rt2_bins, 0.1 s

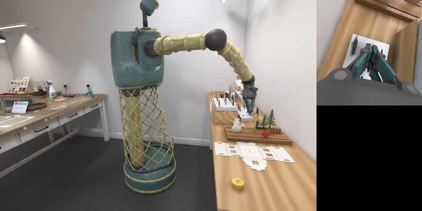R 582 -688 69, -30 -47 -83, -85 53 0, 2. Base. Camera -343 -1543 434, 28 92 -27, 95 -31 -5

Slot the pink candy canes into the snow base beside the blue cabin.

0 128 128 127 128 128 128 255 128 128 128
